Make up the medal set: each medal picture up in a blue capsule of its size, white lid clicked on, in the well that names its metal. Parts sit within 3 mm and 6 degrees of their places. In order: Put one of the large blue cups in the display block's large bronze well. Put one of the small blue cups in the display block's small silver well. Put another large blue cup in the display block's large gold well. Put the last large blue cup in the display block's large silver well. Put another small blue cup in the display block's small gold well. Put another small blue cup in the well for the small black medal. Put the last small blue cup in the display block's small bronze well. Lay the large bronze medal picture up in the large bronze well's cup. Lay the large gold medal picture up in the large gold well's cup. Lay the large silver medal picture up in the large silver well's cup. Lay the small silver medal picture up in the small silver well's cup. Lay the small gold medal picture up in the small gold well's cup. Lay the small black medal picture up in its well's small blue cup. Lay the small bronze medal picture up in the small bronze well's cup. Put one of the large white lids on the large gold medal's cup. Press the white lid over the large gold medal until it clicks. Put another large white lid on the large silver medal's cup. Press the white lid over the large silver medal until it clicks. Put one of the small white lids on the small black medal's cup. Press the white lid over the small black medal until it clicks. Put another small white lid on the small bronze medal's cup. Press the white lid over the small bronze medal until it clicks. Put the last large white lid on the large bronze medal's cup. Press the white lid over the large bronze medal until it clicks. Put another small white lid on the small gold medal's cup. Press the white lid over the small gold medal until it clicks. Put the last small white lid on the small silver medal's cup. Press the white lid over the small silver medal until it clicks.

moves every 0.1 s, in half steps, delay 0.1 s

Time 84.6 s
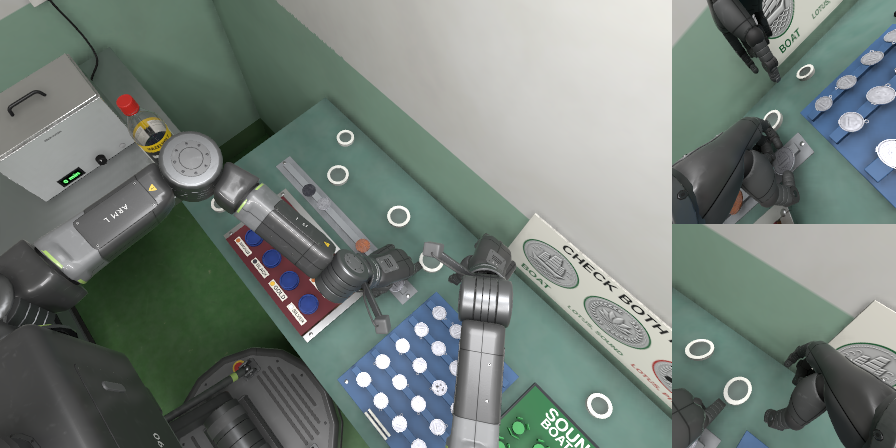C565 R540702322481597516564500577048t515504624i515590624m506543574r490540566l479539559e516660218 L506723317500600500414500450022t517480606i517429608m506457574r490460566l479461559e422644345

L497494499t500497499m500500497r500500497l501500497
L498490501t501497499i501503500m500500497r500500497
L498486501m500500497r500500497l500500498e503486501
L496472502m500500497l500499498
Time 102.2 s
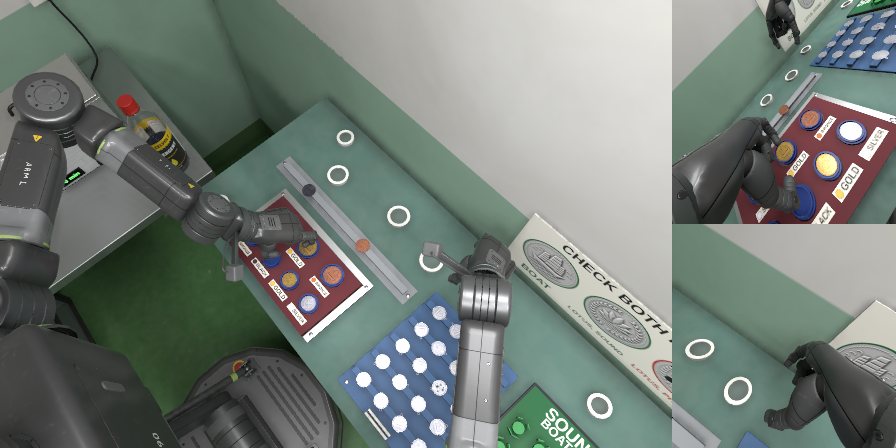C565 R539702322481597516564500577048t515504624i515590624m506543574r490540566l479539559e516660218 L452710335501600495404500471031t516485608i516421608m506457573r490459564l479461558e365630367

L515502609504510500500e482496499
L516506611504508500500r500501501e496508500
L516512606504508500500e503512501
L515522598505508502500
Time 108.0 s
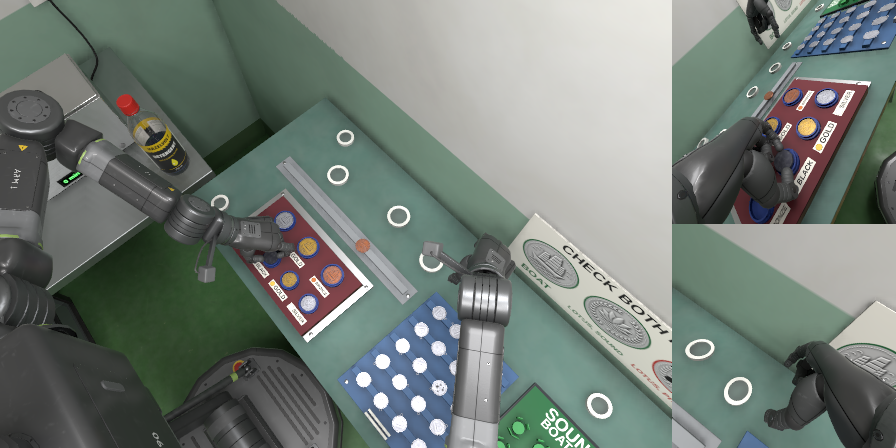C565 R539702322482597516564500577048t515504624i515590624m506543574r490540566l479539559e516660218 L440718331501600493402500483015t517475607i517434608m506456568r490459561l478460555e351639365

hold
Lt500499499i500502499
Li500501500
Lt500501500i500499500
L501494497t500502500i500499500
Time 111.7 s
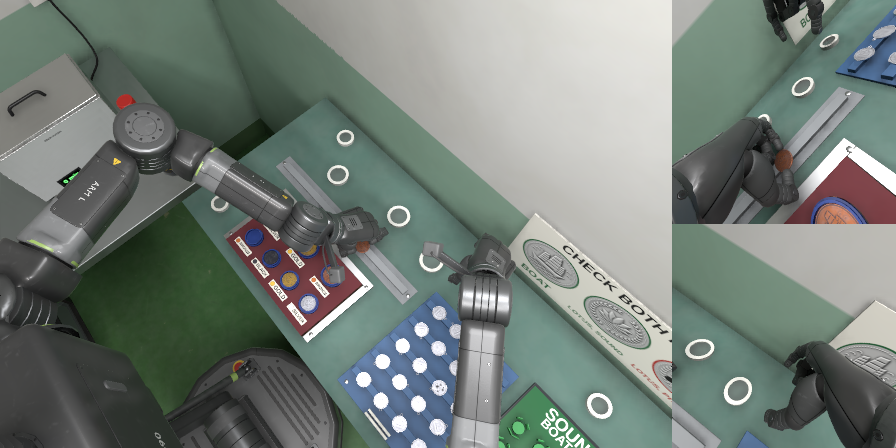C565 R539702322481597516564500577048t515504624i515590624m506543574r490540566l479539559e516660218 L489723338500600500409500458018t517477607i518434608m506456574r490460566l479461560e400644359

L497496499t500498498i500502498m500500498r500500499l500500498
L497494499m500500497r500500497l501500497
L497490499t500497499i500503499m500500497
L499486498m500500497r500500497l501500497
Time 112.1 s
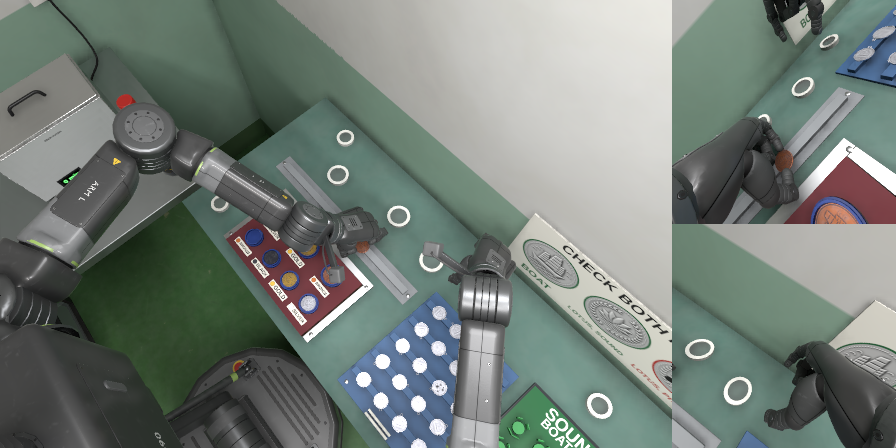C565 R540702322481597516564500577048t515504624i515590624m506543574r490540566l479539559e516660218 L489723338500600500409500458016t517476606i517434607m506456572r490460564l479461558e400644360

L497472499m500500497r500500497e498480501
L489456500i501504499m500500497e489468505
L460446504497500499500m500500497r499499498l500499499e462462517
L426448506
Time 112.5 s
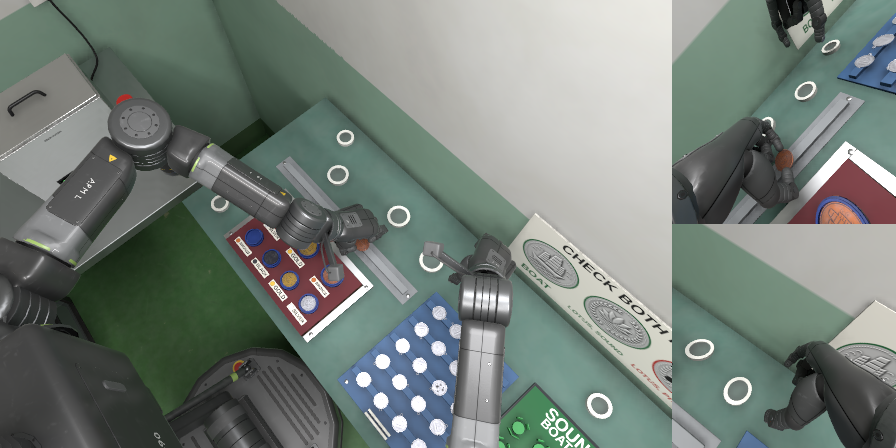C565 R540702322481597516564500577048t515504624i515590624m506543574r490540566l479539559e516659218 L489718338500600500409500458016t517475606i517433608m506456569r491460561l479461555e399640360

L397458510497500499500
L385468511497500499500
L377480513496500500500
L374488512496500500500e370494511
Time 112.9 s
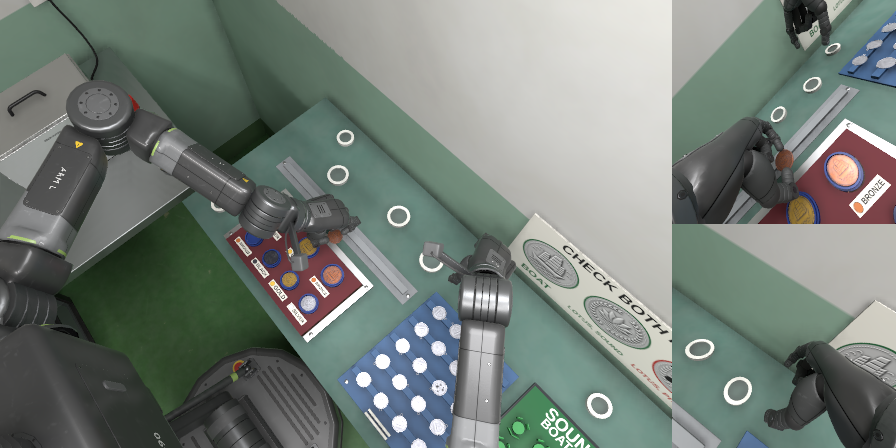C565 R539702322481597516564500577048t515504624i515590624m506543574r490540566l479539559e516660218 L472710340501600498409500458016t517475606i518433608m506456567r490459560l479460554e382635365

L376494511496500500500r500499499l500499499e367496501
L378500510496500500500e369498490
L382508510496500500500e367506480
L388514508497500499500e372506471
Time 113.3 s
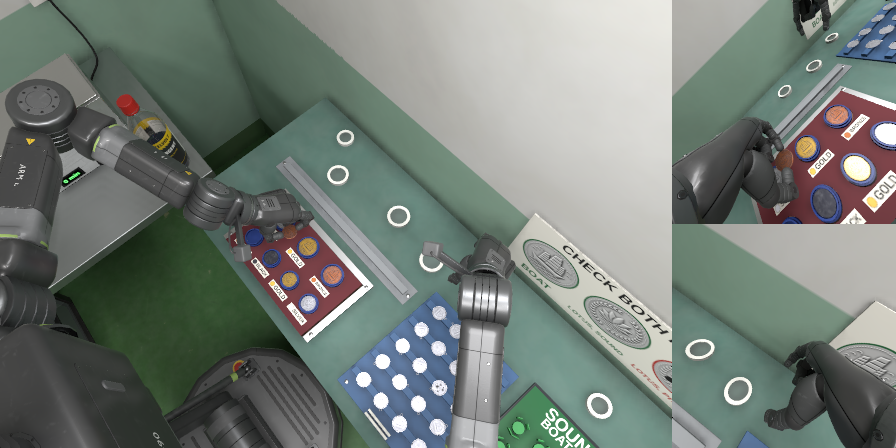C565 R539702322481597516564500577048t515504624i515590624m506543574r490540566l479539559e516660218 L448709342502600496409500458016t517475606i518433608m506456567r490459559l478459554e357635366

L408524505497500499500
L434526505
L466520502
hold
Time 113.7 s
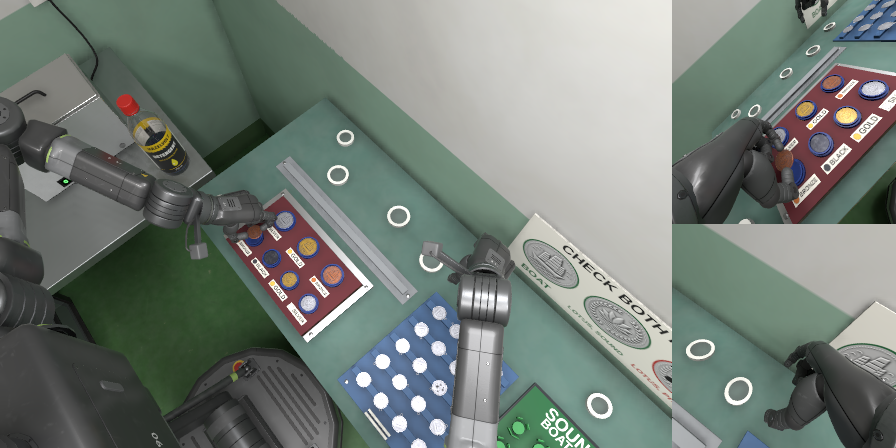C565 R539702322482597516564500577048t515504624i515590624m506543574r490540566l479539559e516660218 L430713344503600494409500458016t517475606i518433608m506456567r490458559l478459554e336636361

L499500498
hold
hold
L499508498
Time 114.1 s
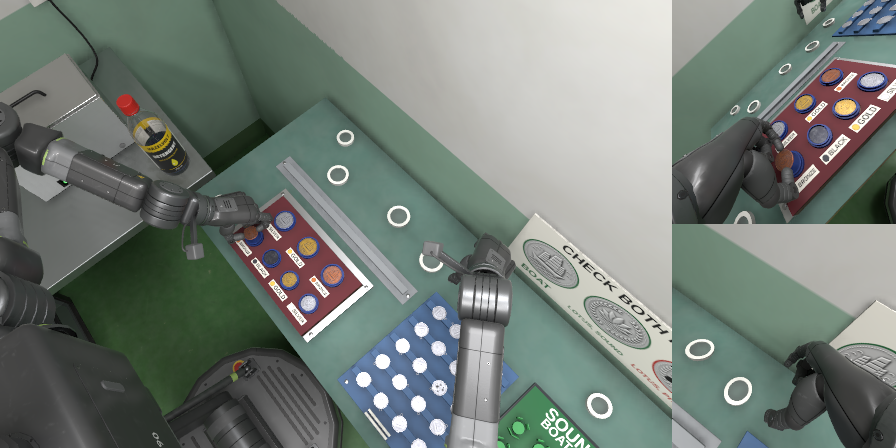C565 R539702322481597516564500577048t515504624i515590624m506543574r490540566l479539559e516660218 L428714344503600494409500458016t517475606i518433608m506456567r490458559l478459554e335637360

L500518500
L500522500
L500516500
hold
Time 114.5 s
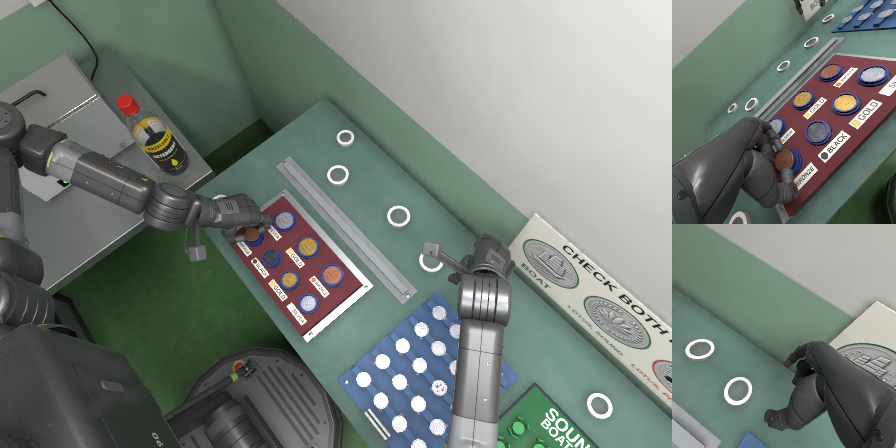C565 R539702322482597516564500577048t515504624i515590624m506543574r490540566l479539559e516660218 L429718345503600494409500458016t517475606i518433608m506456567r490458559l478459554e336638360

L501500497
hold
hold
L499498498
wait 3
Lt499499500
hold
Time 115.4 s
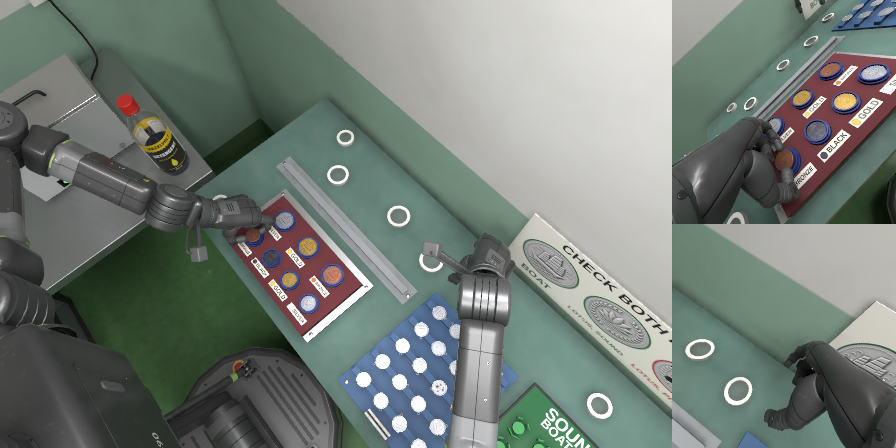C565 R539702322482597516564500577048t515504624i515590624m506543574r490540566l479539559e516660218 L429718345503600494409500458016t517475606i518433608m506456567r490458559l478459554e336638361

hold
L501498497i500502499
Lt500500499i500499500
Lt500501499
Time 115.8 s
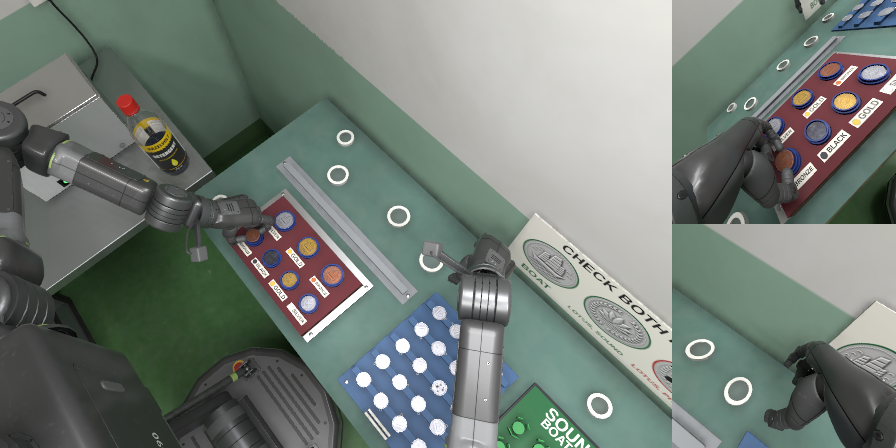C565 R539702322482597516564500577048t515504624i515590624m506543574r490540566l479539559e516660218 L429718345503600494409500458016t517476607i518434608m506456567r490458559l478459554e336638361

L499492498t500502500i500498500
L501476497t500503500i500497500
L510460498499500498500t499508501i499491500m500500504r500501503l500501502
L538456503497498497500t498512508i498487505m500500505r500502503l500501504
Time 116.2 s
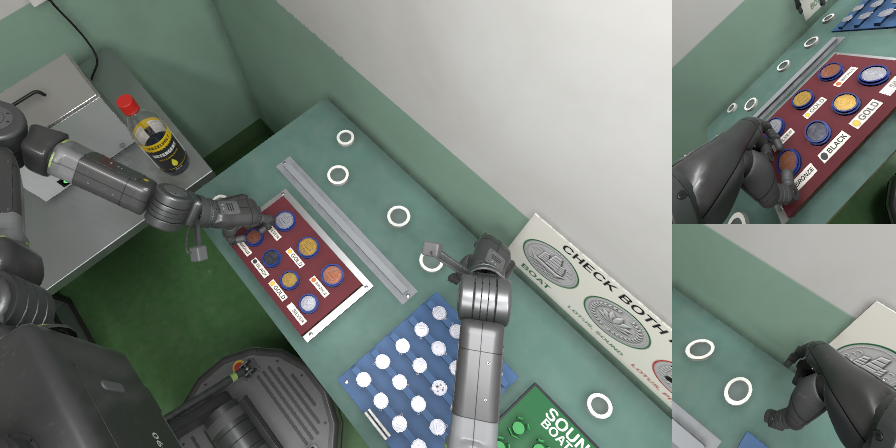C565 R539702322482597516564500577048t515504624i515590624m506543574r490540566l479539559e516660218 L429716345503600494409500458020t517478606i518431608m506456567r490459559l478459554e336637360

L572462510495494498500t499514514i498484513m500500506r500502503l500500503
L600472513495494498500t499513515i498486515r500501503l500500502e599484531
L613480514495494498500t500506509l500500502e615484528
L618486514494492496500i500498503m500500501r500500502e616486521
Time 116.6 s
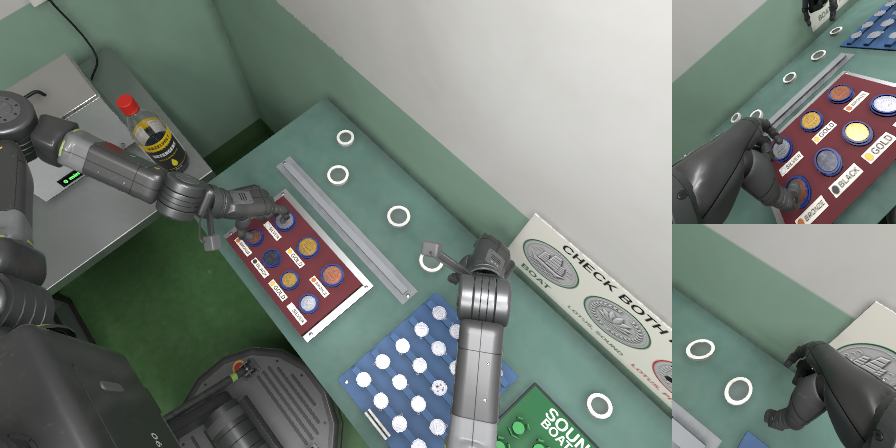C565 R539702322482597516564500577048t515504624i515590624m506543574r490540566l479539559e516660218 L443710346505599490411500455047t515495622i515410623m506456573r490461563l478460557e351634365

L618490514494492496500t500500501
L616492515496492495500r500499501l501501501
L616496515496494495500r500499502
L616500515495492493500r500499501
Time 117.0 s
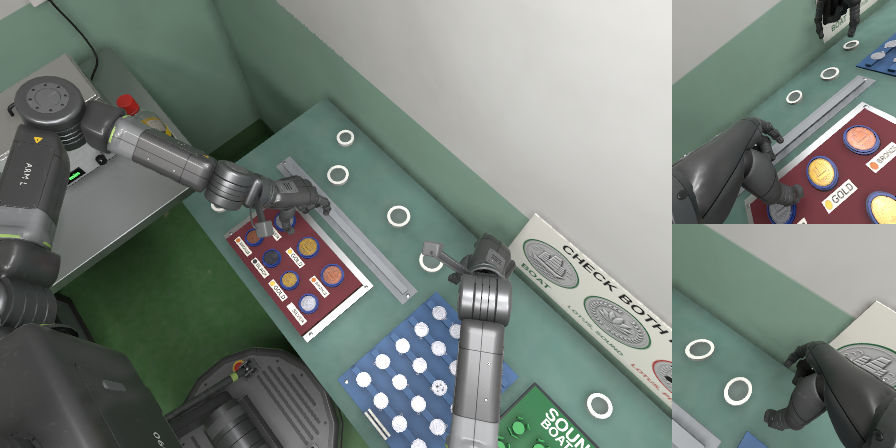C565 R539702322482597516564500577048t515504624i515590624m506543574r490540566l479539559e516660218 L466708350507599487413500451047t515495624i515410624m506456574r490460565l478460559e372634367

L618504516493492494500e603510485
L616508517494492496500e604510478
L614512516496494495500e603514472
L611520514496494495500
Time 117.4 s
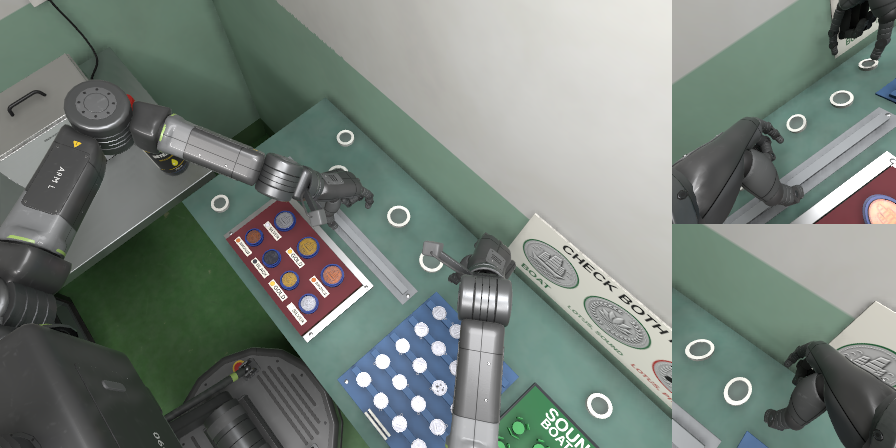C565 R539702322482597516564500577048t515504624i515590624m506543574r490540566l479539559e516660218 L489710353510598483415499447048t515496624i515410624m506456574r490460566l479461559e392636363

L602524514496492495500
L579532511496494495500
L553534507498496496500
L525526507
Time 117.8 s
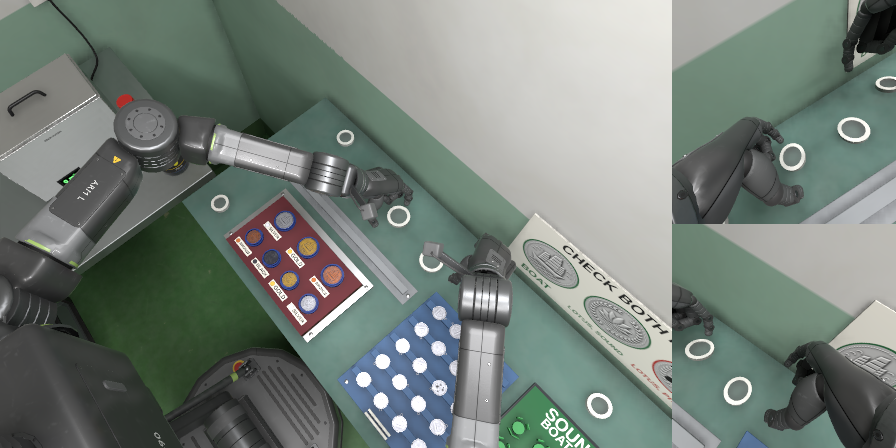C565 R540702322481597516564500577048t515504624i515590624m506543574r490540566l479539559e516660218 L508715355513597480417499444048t515496624i515410624m506456574r490460566l479461559e407643356

L508510503499498498500
hold
hold
hold
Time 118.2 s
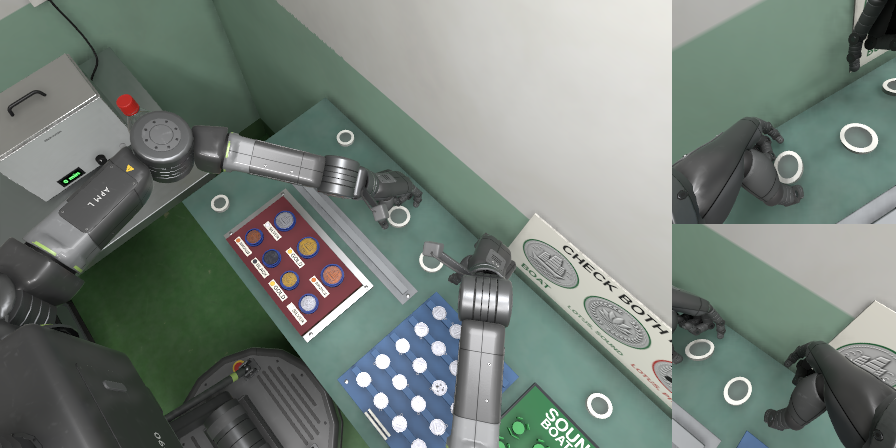C565 R539702322482597516564500577048t515504624i515590624m506543574r490540566l479539559e516660218 L510717355514597479418500443048t515496624i515410624m506456574r490460566l479461559e408644355

hold
hold
L496498502
hold
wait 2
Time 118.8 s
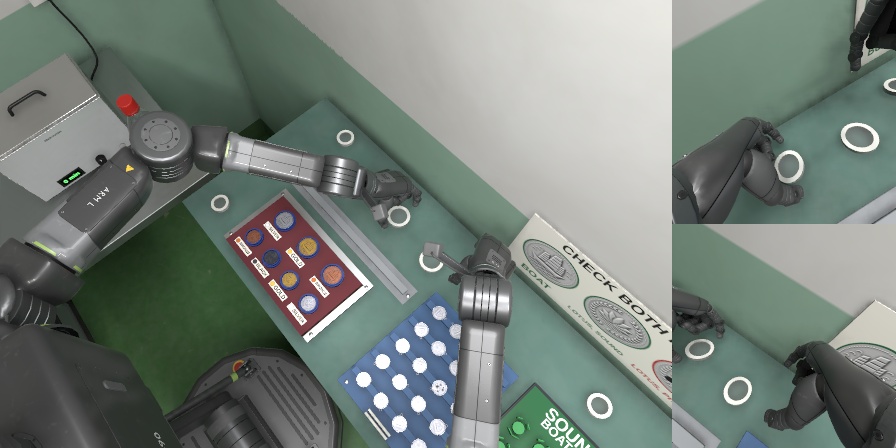C565 R540702322481597516564500577048t515504624i515590624m506543574r490540566l479539559e516660218 L510718356514597479418500443048t515496624i515410624m506456574r490460566l479461559e408644355

L497516497t500499498i500503496
L497532497t500496492i500505492
L497536497i500505492e509518492
L497524499t500497493i500504492
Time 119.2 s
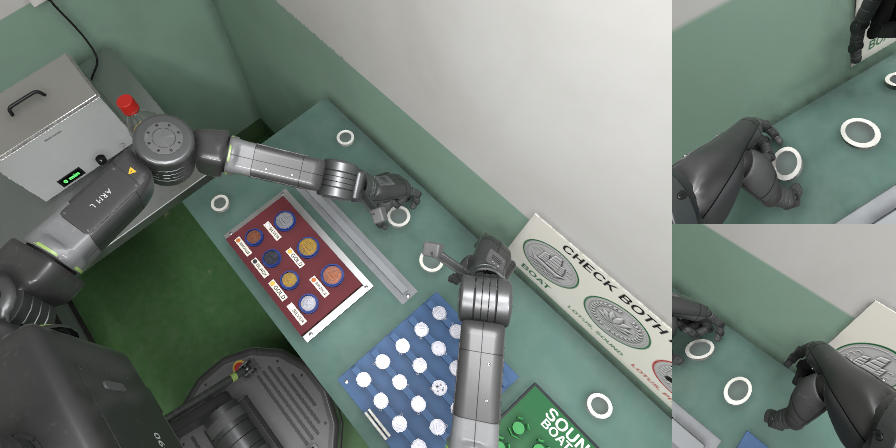C565 R539702322482597516564500577048t515504624i515590624m506543574r490540566l479539559e516660218 L510722355514597479418500443043t516494618i515416617m506456574r490460566l479461559e409647355

L497518499t500493491i501504492
L500516500t500492492i501504493
Lt499492493i501505496
L500504500t499494496i500505498
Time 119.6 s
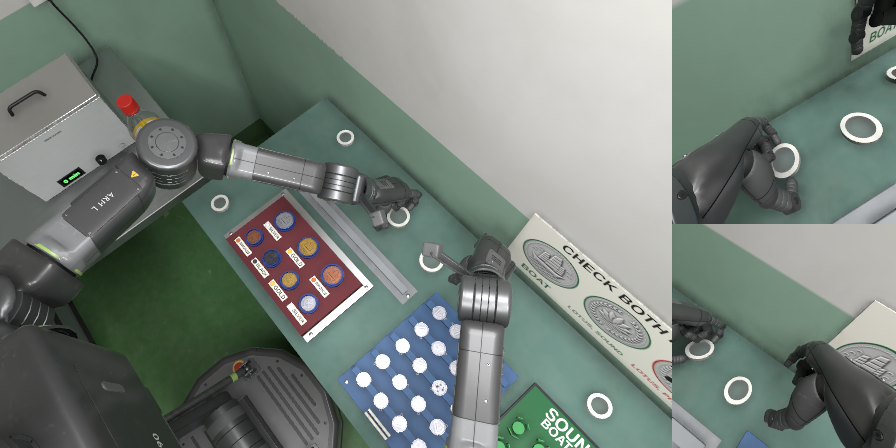C565 R540702322481597516564500577048t515504624i515590624m506543574r490540566l479539559e516660218 L510724355514597479418499443032t517486608i516422608m506456574r490460566l479461559e409648354

Li500505499
Lt499498500i500501499
L497494499i500502500m500500497r500500497l500500498
L497490499
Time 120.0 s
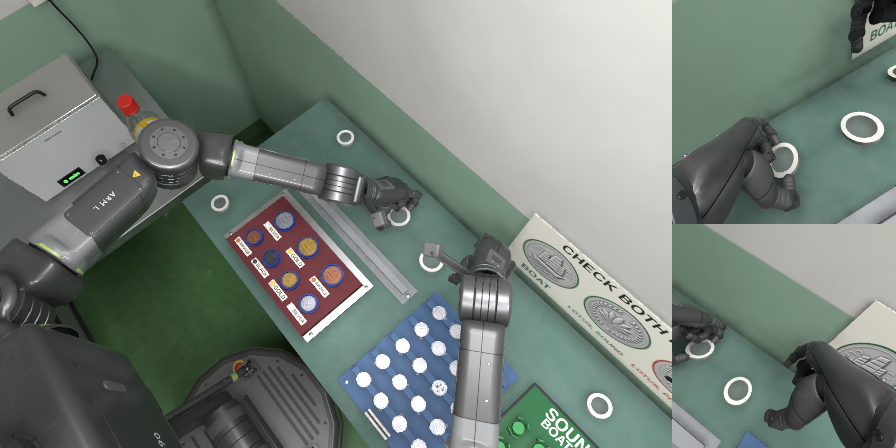C565 R539702322481597516564500577048t515504624i515590624m506543574r490540566l479539559e516660218 L510725355514597479418500443030t516484607i516422608m506456574r490460566l479461559e409648354

L497474499t500499500m500500497r500500497l501500497
L494458496t501497499i501505499m500500497r500500497
L474444490m500500497l500500498
L450440480
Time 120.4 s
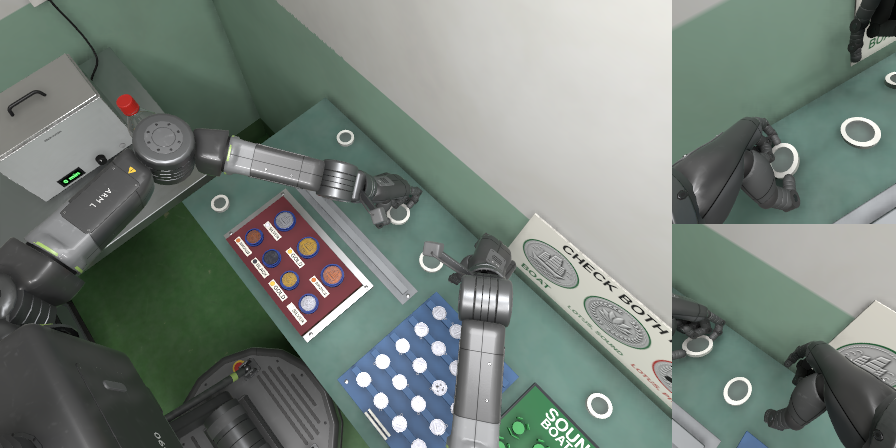C565 R540702322481597516564500577048t515504624i515590624m506543574r490540566l479539559e516660218 L508718355514597479418500443029t516484607i516422608m506456569r490460561l479461556e407644356

L422446471e431458537
L405458463500500500500i500503499m500500499r500499499l500499499e419464535
L395474459e413478532
L393482460e411490526
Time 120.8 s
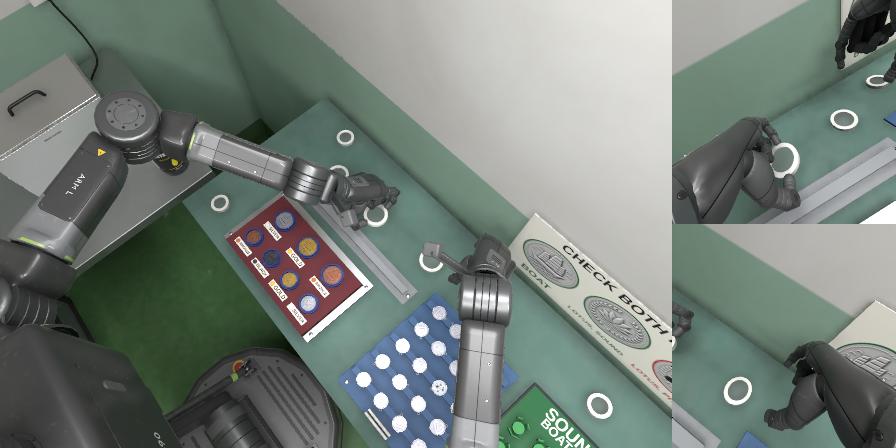C565 R539702322481597516564500577048t515504624i515590624m506543574r490540566l479539559e516660218 L492710349515597480418501442029t517483607i516422608m506456567r490459560l478460555e392638363

L392490458e413496521
L392496458e415502515
L395506459e417510510
L400514461e424514505
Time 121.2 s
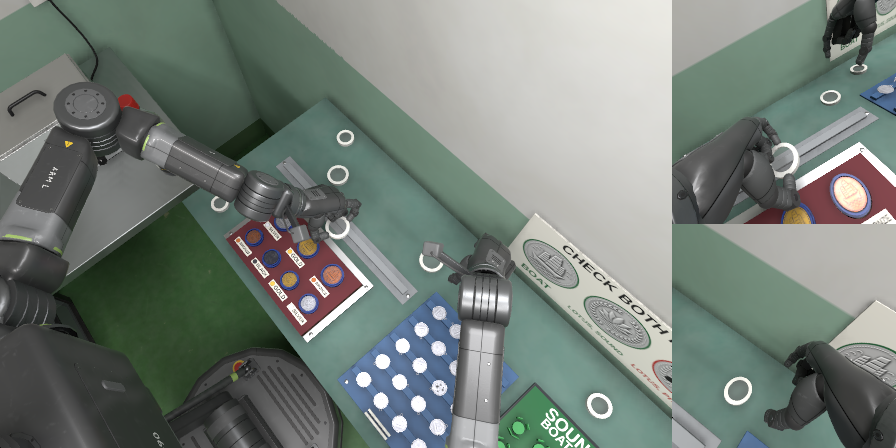C565 R539702322481597516564500577048t515504624i515590624m506543574r490540566l479539559e516660218 L472709341515597480418501442029t517483607i516422608m506456567r490459560l478460555e375638366

L423522468e444516501
L444528477e462516499
L470520487
L489508494
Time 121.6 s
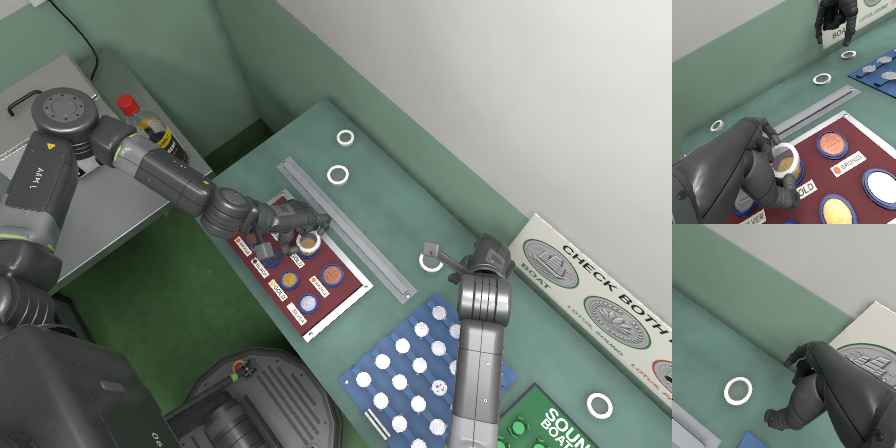C565 R539702322482597516564500577048t515504624i515590624m506543574r490540566l479539559e516660218 L460713337515597480418500442029t517483607i516422608m506456567r490459560l478460555e367640367

hold
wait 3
L501498497
hold
hold
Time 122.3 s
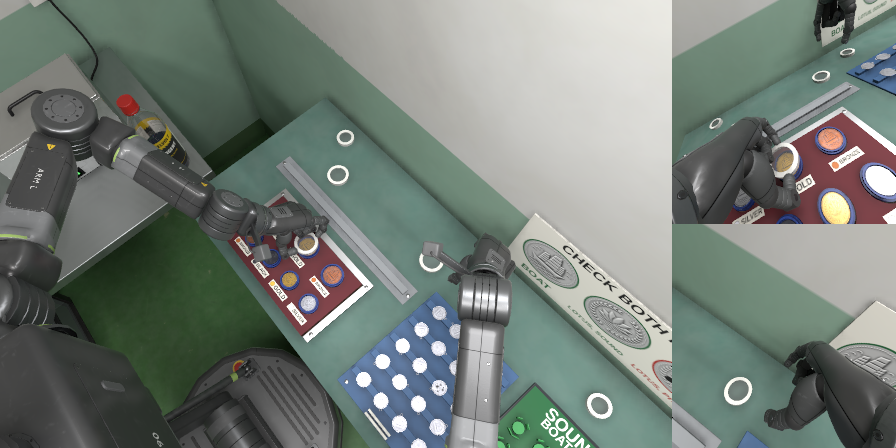C565 R539702322482597516564500577048t515504624i515590624m506543574r490540566l479539559e516660218 L460714337514597479418500443029t517483607i516422608m506456567r490459560l478460555e366641366

hold
L499508498
L497518499
L497522499
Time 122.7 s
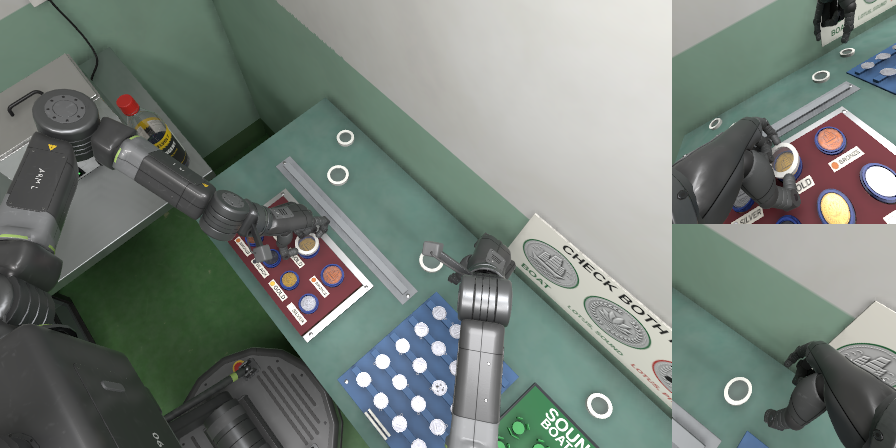C565 R539702322482597516564500577048t515504624i515590624m506543574r490540566l479539559e516660218 L460715337514597479418500443029t517483607i516422608m506456567r490459560l478460555e366641366

L499518498
L499512498
L499508498
hold
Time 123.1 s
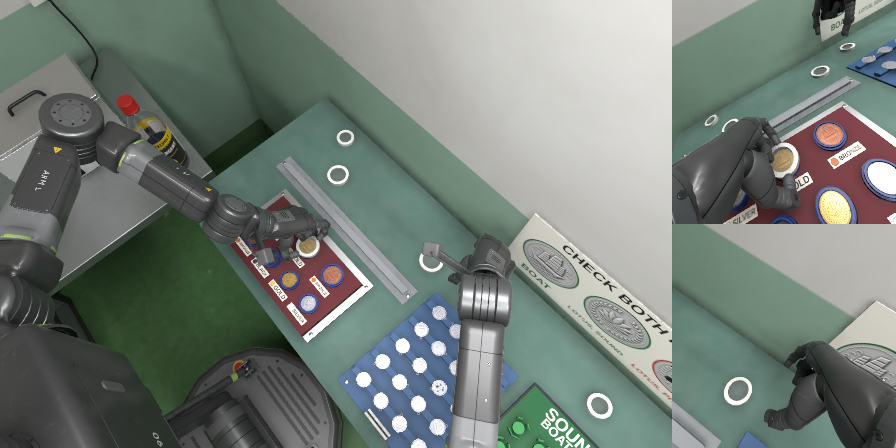C565 R539702322482597516564500577048t515504624i515590624m506543574r490540566l479539559e516660218 L460719337514597479418500443029t517483607i516422608m506456567r490459560l478460555e366644366

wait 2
L499500498t500498500
Lt500499500i500501500
Lt500501500i500500501
L499496498t500501500i500499502
L499488498t499502501i499498504
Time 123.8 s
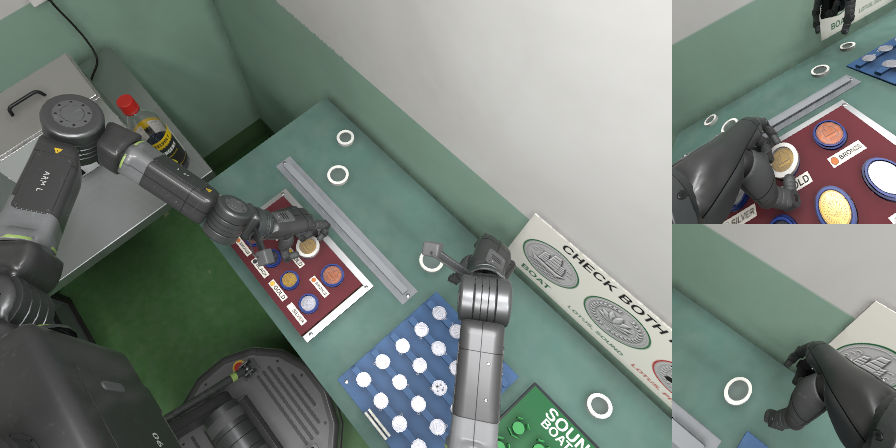C565 R539702322482597516564500577048t515504624i515590624m506543574r490540566l479539559e516660218 L460719337514597479418500443031t517484607i516421609m506456567r490459560l478460555e366644366

L499480498t499503502i499497505
L499482498
Lt499503503i501500500m500500503r500500502l500500502
Lt499501502i500501498m500500505r500501504l501501503
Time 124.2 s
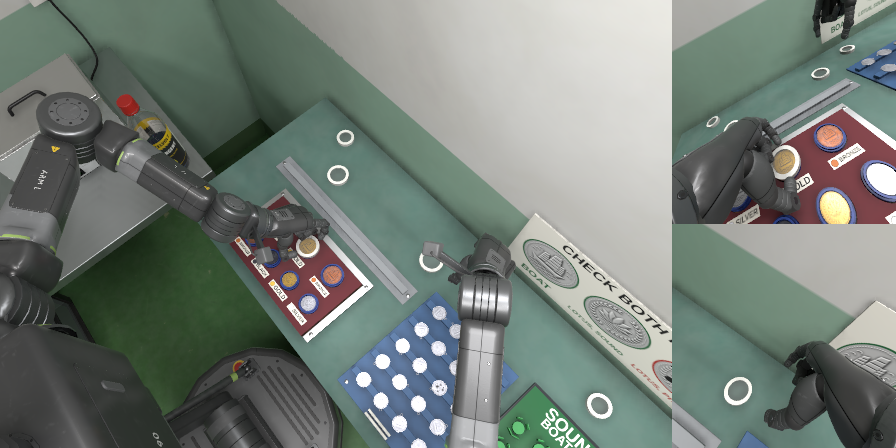C565 R539702322482597516564500577048t515504624i515590624m506543574r490540566l479539559e516660218 L460717336514597479418500443035t516487609i515418614m506456567r490459560l478460555e366643366

Lm500500505r500501504l501502503
Lm500500504r500500502l501501503
Lt501495496i501505496r500500503
L499496498r500500502
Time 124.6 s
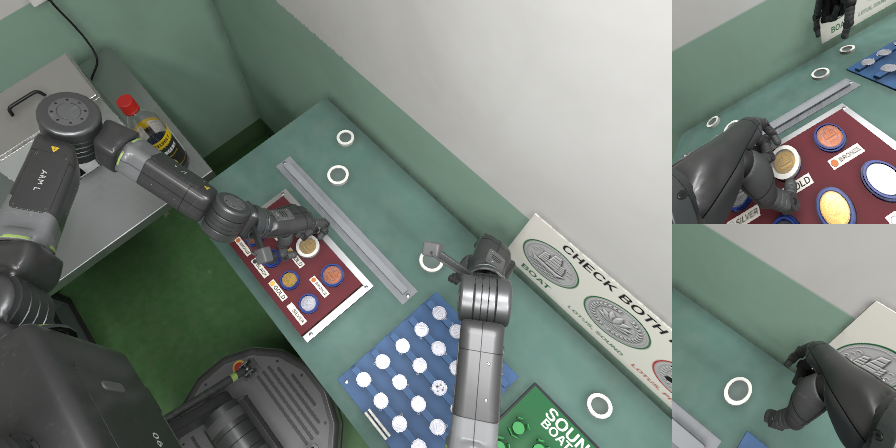C565 R539702322482597516564500577048t515504624i515590624m506543574r490540566l479539559e516660218 L460717337514597479418500443033t515487610i515420611m506456574r490460565l479461559e366643366

Li501504497l500500501
Lt501496498i501503499
Lt501495499i501505500
Lt500498500i500501500
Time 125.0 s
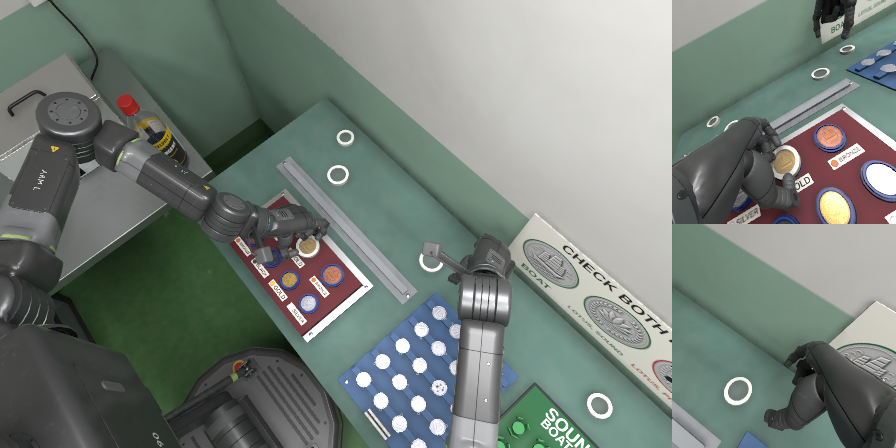C565 R539702322482597516564500577048t515504624i515590624m506543574r490540566l479539559e516660218 L460716336514597479418500443025t517481606i517426608m506456574r490460566l479461560e366643366

L499504498t500497500i500503499m500500499r500500499l500500499
L497512499t499500500i500501500m500500501r499500500l501500500
L497522497i500502500m499500500l501500500
L496526495t500495499i501506499m500500498r500499498l500500498
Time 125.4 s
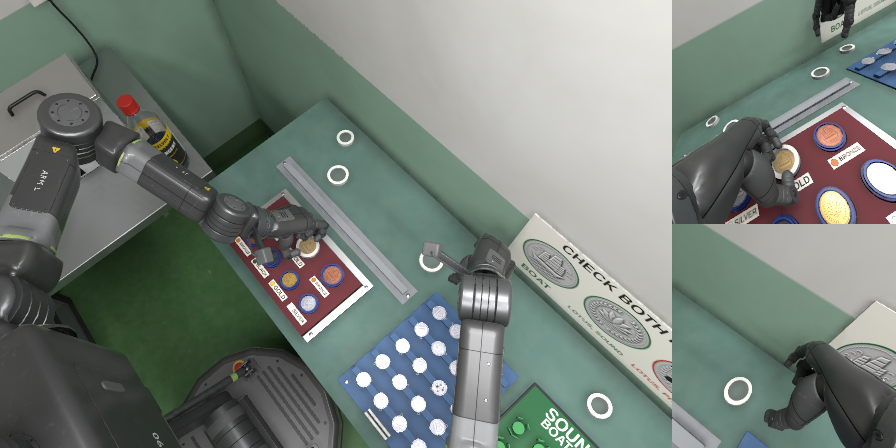C565 R539702322482597516564500577048t515504624i515590624m506543574r490540566l479539559e516660218 L460718337515597479418500443022t516479606i517429607m506456574r490460566l479461559e366644366

L494528496t501490498i502510497m500500497r500500497
Lt501489498i501510497m500500497l501500497
Lt501492500i500504499m500500497r500500497l501499497
Lt500496502i499498502m500500497r500500497
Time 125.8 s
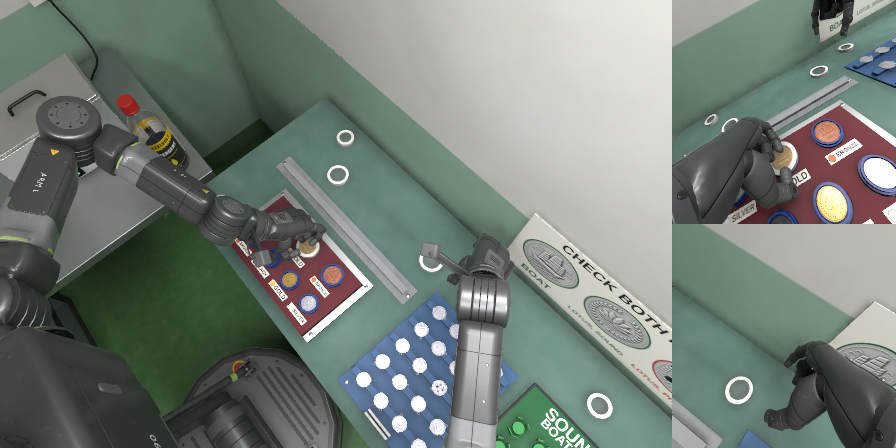C565 R539702322482597516564500577048t515504624i515590624m506543574r490540566l479539559e516660218 L459719336515597479418500443012t517474603i518438604m506456570r490460563l479461556e366645366

Lt500499503i499495503m500500497r500500497l500500498
Lt500502504i499494504m500500497r500500497l500500498
Li499493503m500500497r500499498
Lt499504503l500499499
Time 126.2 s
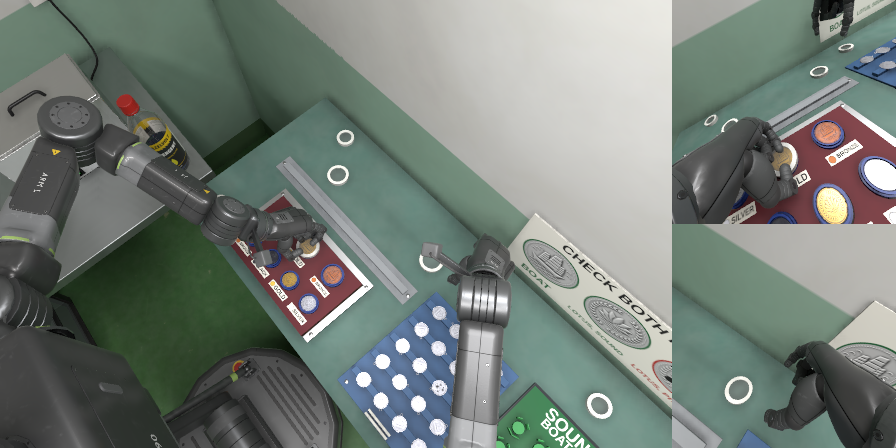C565 R539702322482597516564500577048t515504624i515590624m506543574r490540566l479539559e516660218 L459719336515597479418501443010t518472602i518437604m506456566r490460559l479460553e366645366

Lt499504503m500500501r500499501l500499501
L498516501t499504504i499494504l500500501
L499500503t499508512i498490511m500500504r500500502l500500502e507490501
L502480504t498517519i497481518m500500506r500500503l501501504e505480502
